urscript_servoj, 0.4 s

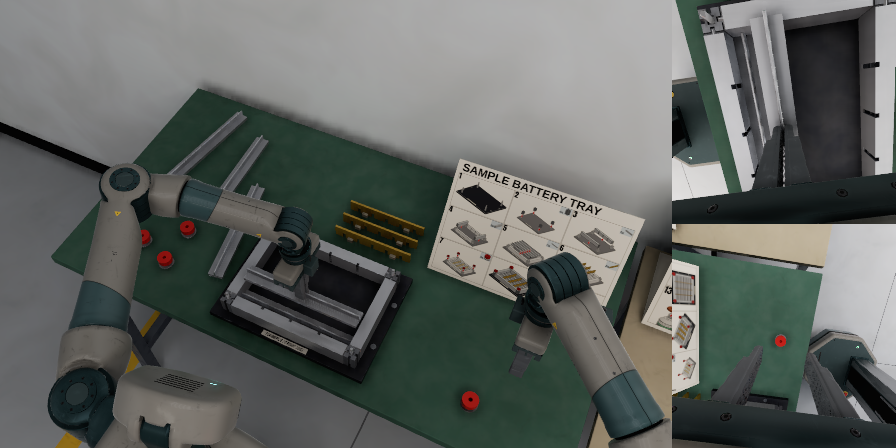R joints 118 63 -94 111 -70 105 -40, 504 -380 327, 0 0 -100, -100 0 0, 60. L joints 94 32 -100 111 -90 81 -12, 553 120 94, 0 0 -100, 100 0 0, 4. Torso joints 668. Base. Camera -84 -341 1455, 51 28 -81, 45 -89 -3
servoj([2.0637, 1.0969, -1.6348, 1.9290, -1.2230, 1.8352, -0.6986]) # right
rq_move(135) # right
servoj([1.6455, 0.5604, -1.7515, 1.9352, -1.5645, 1.4166, -0.2008]) # left
rq_move(248) # left
set_torso([0.668])
set_base([0.000, 0.000, 0.0000])

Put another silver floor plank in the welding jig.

servoj([1.6407, 0.5510, -1.7642, 1.9311, -1.5835, 1.4232, -0.1933]) # left
rq_move(255) # left
set_base([0.000, 0.000, 0.0001])
